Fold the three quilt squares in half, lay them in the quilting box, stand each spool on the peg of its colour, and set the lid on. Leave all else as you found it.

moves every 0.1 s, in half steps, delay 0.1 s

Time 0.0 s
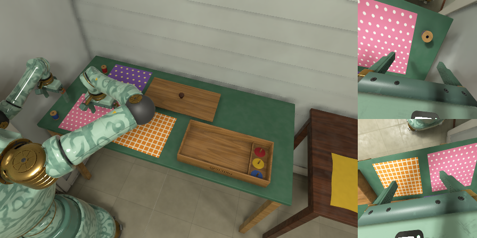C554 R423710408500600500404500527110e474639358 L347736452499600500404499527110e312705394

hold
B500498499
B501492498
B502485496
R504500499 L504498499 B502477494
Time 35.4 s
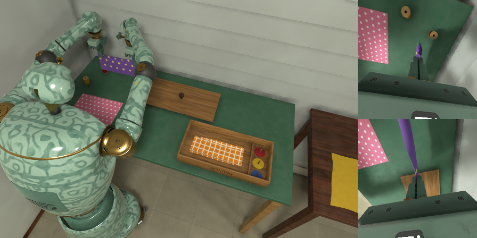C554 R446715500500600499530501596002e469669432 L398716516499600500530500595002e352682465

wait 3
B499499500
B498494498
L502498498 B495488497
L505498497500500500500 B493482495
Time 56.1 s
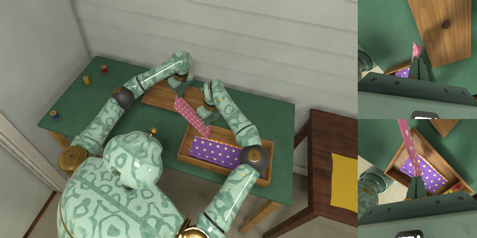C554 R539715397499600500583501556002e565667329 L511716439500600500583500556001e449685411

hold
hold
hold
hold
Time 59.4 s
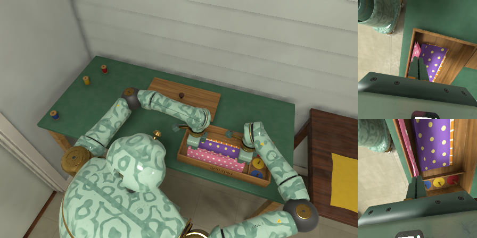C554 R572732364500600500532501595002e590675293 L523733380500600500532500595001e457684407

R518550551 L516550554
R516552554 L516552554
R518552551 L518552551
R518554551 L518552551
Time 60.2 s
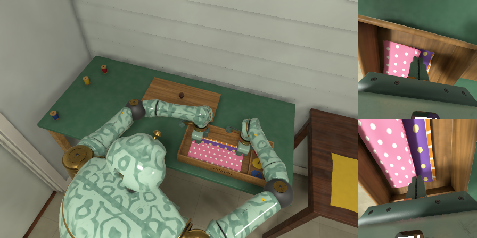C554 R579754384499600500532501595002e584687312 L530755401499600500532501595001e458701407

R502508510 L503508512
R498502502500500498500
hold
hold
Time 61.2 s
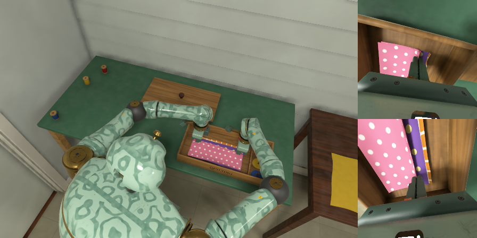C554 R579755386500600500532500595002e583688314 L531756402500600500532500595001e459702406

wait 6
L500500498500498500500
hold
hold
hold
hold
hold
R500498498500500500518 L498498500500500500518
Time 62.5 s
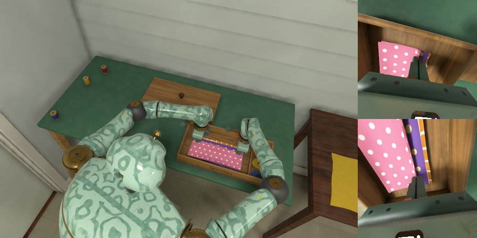C554 R579755386500600500532500595002e583688314 L531756402500600500531500595001e459702406

hold
hold
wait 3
R500498502 L500498500
R501496506 L501496504
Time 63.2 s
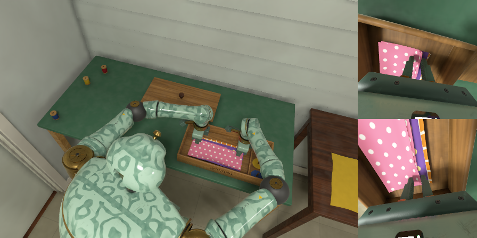C554 R579755386500600500532500595020e583688314 L531756402500600500531500595019e459702406

R502488510 L502488510
R503470514 L505470513
R505448513 L503450514
R501428504 L498428509
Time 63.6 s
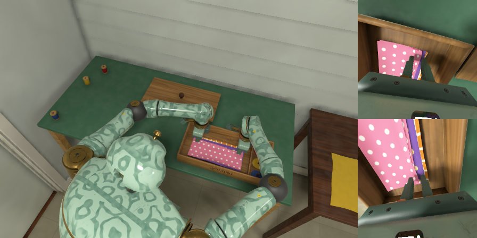C554 R580751388500600499532501595020e581685316 L531752405500600500531500595019e459698406

R497422497 L488420509500496500504
R497434495 L470432523500490500500
R497458495 L451456546500486500508
R497482497 L437478566500482500500e439494530
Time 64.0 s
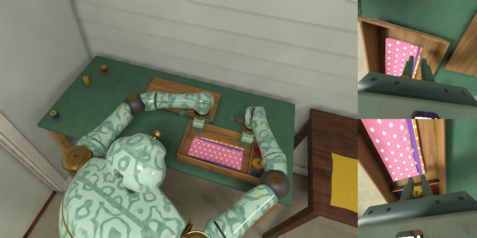C554 R580737388500600500532500595020e580678315 L527737409500600500527500596019e454689409

R499494496 L429490576500480500506
R499498496 L426494579500480500500
R499498496 L424492579500478500504
R497498497 L426494579500478500500
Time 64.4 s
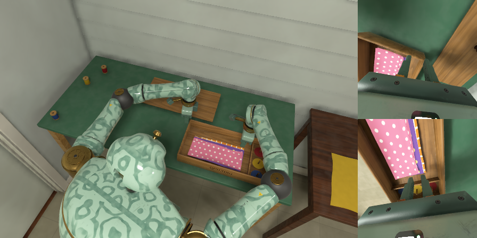C554 R580735387500600499532500595020e581677315 L512735425501600500513500599037e439689415

R497498497 L428494578500478500505
R499498496502500500500 L426494579500478500500
R499498496 L426494579500478502504
R497498497 L426494579500478502500
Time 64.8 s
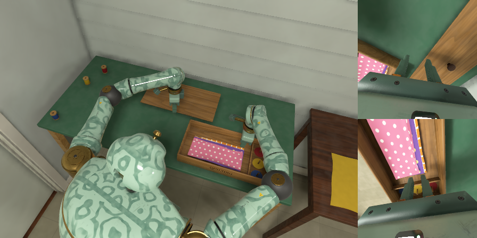C554 R580735387500600500532500595020e581677314 L496734442501600500496500600046e428689418

R497498497 L426492579500480500505
L426492579500480500500
R497498497 L428494578500478500504
R499500496 L429494576502478500500
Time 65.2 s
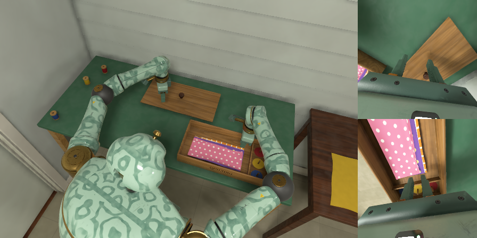C554 R579735387500600500532500595020e581677313 L481733459500600499481501598055e422689418

R499500496 L436494568502482502500
L453494548502488502500
L474496529502492500500
R500498498 L489498513
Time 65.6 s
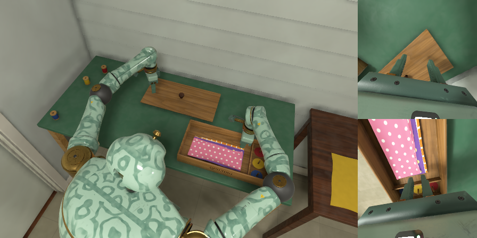C554 R579735386500600500532500595020e582677313 L469732472500600500469501595054e421688418

hold
hold
hold
hold
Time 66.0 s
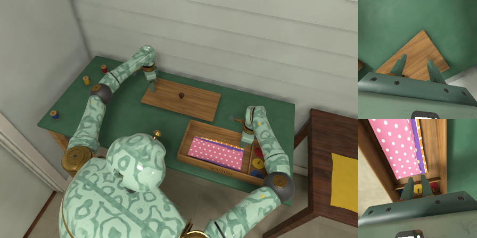C554 R579735386500600500532500595020e582677313 L468732473501600500468500595054e421688418

hold
B502505501
B504512503
B506520505
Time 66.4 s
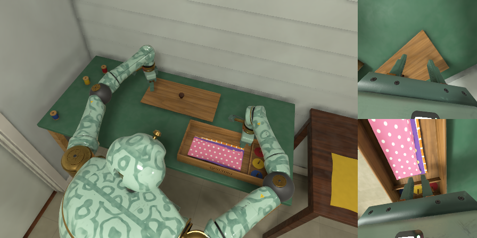C554 R579735387500600501532499595020e581677314 L467732474500600500468500595054e421688419

B508527508
B510533509
B512538510
B514544512
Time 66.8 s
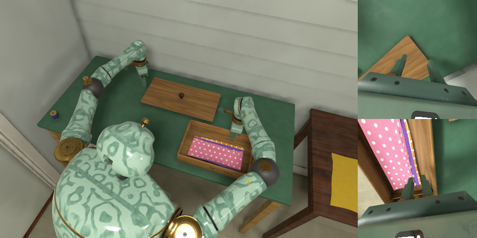C554 R566735402500600500529500596020e570677329 L452732486500600500465500594054e407688430

B515548513
B516551514
B516552515
B516553515
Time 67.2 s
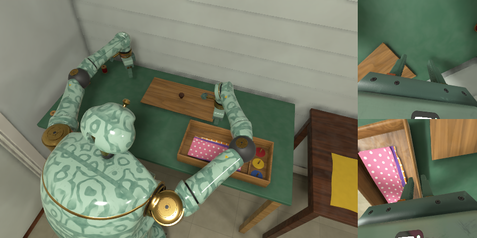C554 R547735425500600500525500597020e554677352 L430732503500600500462500592054e387688446

B516552514
B516551514
B515547513
B514544512
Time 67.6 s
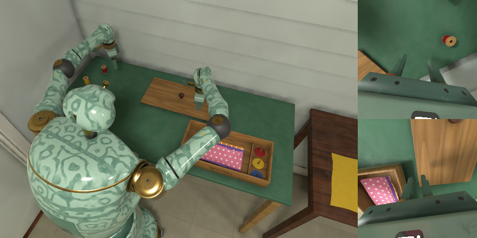C554 R529735444500600500521500598020e541677369 L409732518500600500458500591054e371688457

B512538510
B510533509
B508526507
B506519506
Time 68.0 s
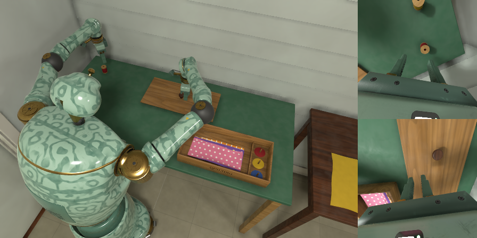C554 R512735460501600500518500598020e525677388 L390732531501600500455500589054e352688470

B504512504
hold
hold
L502500498
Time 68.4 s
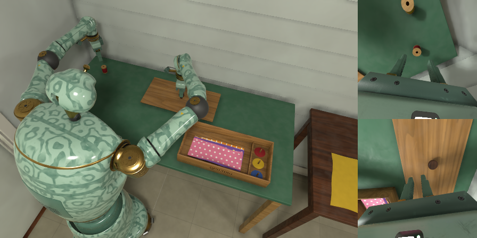C554 R509735463500600500518500598020e523677391 L387732533501600500455500589054e349688472

L502516500
L502536502
L507556503
L507566503
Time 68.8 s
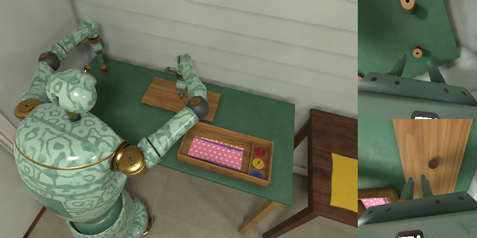C554 R509735463500600500518500598020e523677391 L388739533500600500455500589054e349692472

L504564501
L502552500
L500538498
L500528498
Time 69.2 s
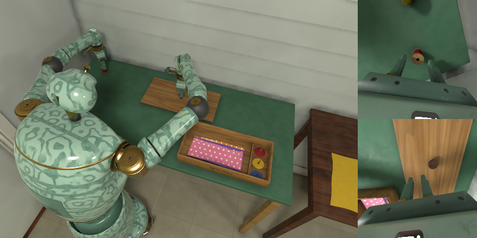C554 R510735463500600500518500598020e523677391 L388751533500600500455500589054e350698472

L500514500
L500504500
hold
L500498498500500500460
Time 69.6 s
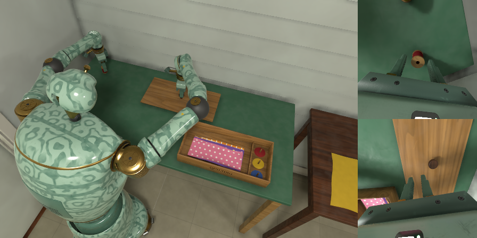C554 R510735463500600500518500598020e523677391 L389753534500600500455500589054e350699472

L500498498500500500460
L500498498500500500462
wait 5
L498498500
hold
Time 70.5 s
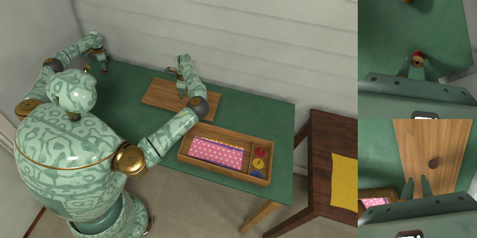C554 R510735463500600500518500598020e523677391 L388753533500600500455500589032e350699472

hold
hold
L500486498
L500468498
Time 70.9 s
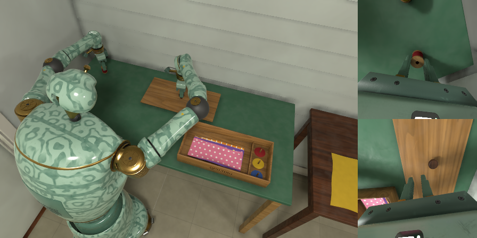C554 R510735463500600500518500598020e523677391 L388752534500600500455500589032e350699472

L500444498
L507430494500496500500
L527434484500488500500
L549448472500482500500
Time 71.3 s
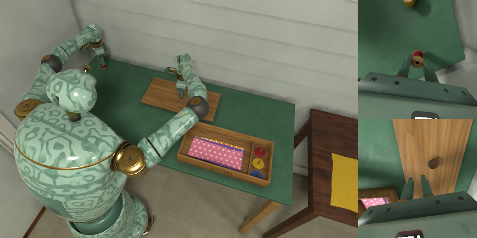C554 R509735463500600500518500598020e523677391 L391740532501600500451500587032e350693472

L573464461498472500500
L590476453498464500500
L597484449500462500500
L597486449500462500500e549476497
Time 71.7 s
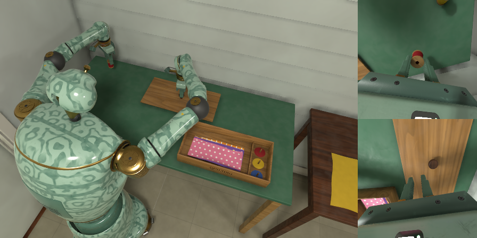C554 R510735463500600500518500598020e523677391 L408734523500600500432500573032e358689472

L593486450500464498500
L586486456500466498500
L566490464500474500500
L542494476500484500500
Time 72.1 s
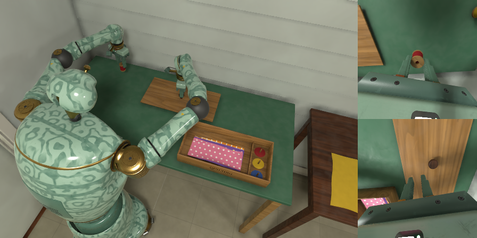C554 R510735463500600500518500598020e523677391 L426732514500600500417500555032e369684471

L520496489500492498500
hold
hold
hold
B500499499
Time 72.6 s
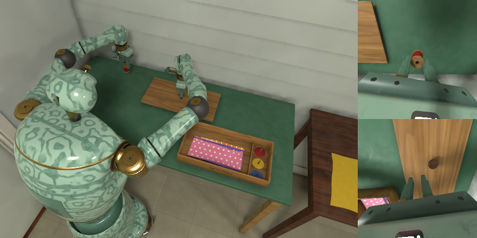C554 R510735463500600500518500598020e523677391 L429732513501600500415500552032e370684471

B500493495
B500484490
B500475484
L503496497500500502500 B500468479
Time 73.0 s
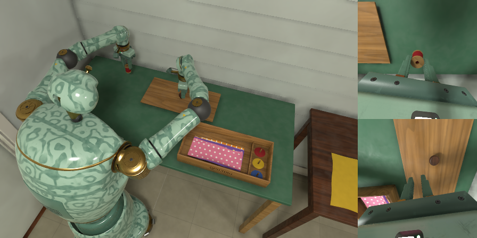C554 R516735459501600500520500598020e530677385 L436732511501600500416501554032e379684469

B500460474
B500452469
L503498495 B499446465
B498442462
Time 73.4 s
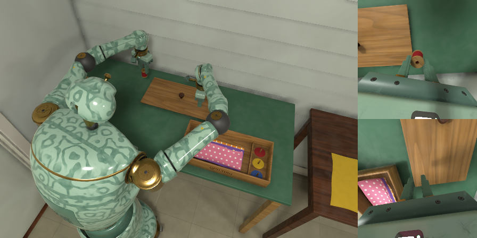C554 R537735444501600500526500596020e544677371 L461732501500600500420500559032e400684464

B498438459
B499434457
B498430455
B498430454
